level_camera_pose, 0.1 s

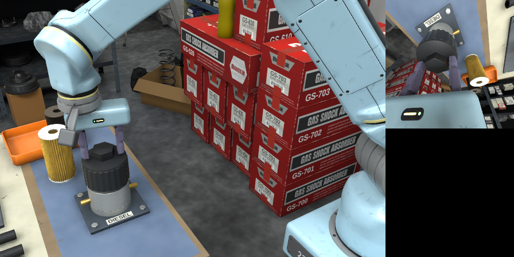R -185 388 562, 0 100 0, -96 0 -26, 50. Base. Camera 524, 0 52 85, 100 0 0
R454597390500600500404500474050 B500500500

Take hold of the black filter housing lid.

R455597388500600500426500433050
